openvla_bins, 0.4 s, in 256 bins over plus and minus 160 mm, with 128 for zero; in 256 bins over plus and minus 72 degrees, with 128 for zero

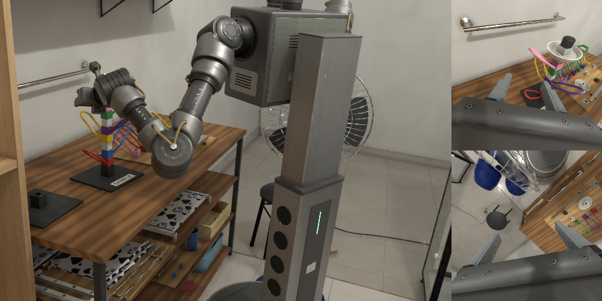R 194 -486 1912, -8 93 35, -76 17 -63, 110. L -424 -145 1383, -55 9 83, 84 0 55, 60. Base. Camera 703, 8 -93 -35

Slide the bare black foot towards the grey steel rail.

128 128 128 128 128 128 255 96 201 121 122 109 106 139 128 128 128
